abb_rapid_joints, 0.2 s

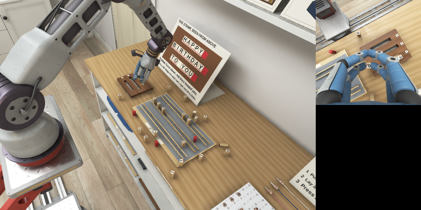R joints -19 57 87 22 57 -59, 699 252 108, -39 19 -90, 45 89 -1, 0, tips 18 -5 145, 18 5 145, -18 11 146, -18 -12 146. Torso joints 540. Base. Camera 294 -554 834, 38 59 -72, 85 -53 1
MoveAbsJ [-18.9,57.2,87.1,21.5,56.6,-59.3], vmax, fine, tool0;
g_MoveTo 0.0;
Set_thumb [18.4,-5.5,144.9];
Set_index [18.4,5.2,145.1];
Set_middle [-18.4,11.4,146.3];
Set_ring [-18.4,-12.0,146.1];
Set_torso [540.0];
Set_base [0.0,0.0,0.0];

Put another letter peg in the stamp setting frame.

MoveAbsJ [-18.7,56.3,90.4,33.7,47.8,-44.4], vmax, fine, tool0;
Set_thumb [18.4,4.9,139.2];
Set_index [18.4,-10.7,136.2];
Set_middle [-18.4,-9.0,136.7];
Set_ring [-18.4,8.1,136.5];
